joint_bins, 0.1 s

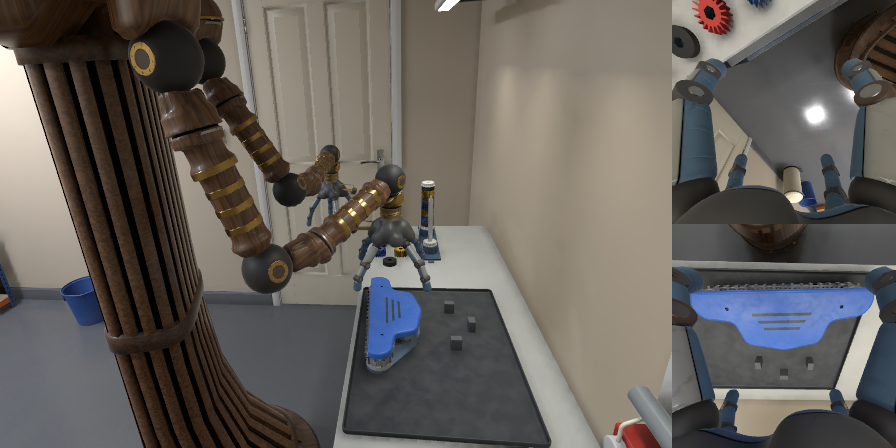R joints 32 14 -61 104 13 -110 5, 552 -63 193, 0 0 -100, 88 48 0, 195, tips 0 -130 165, 130 0 166, 0 130 166, -130 1 166. L joints -27 28 88 98 -29 -98 24, 481 552 143, 0 0 -100, 0 -100 0, 195, tips 0 110 179, 110 0 179, 0 -110 179, -110 0 179. Torso joints 622. Base. Camera 252 -1084 775, 13 92 -37, 98 -17 -6

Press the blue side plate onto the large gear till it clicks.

done
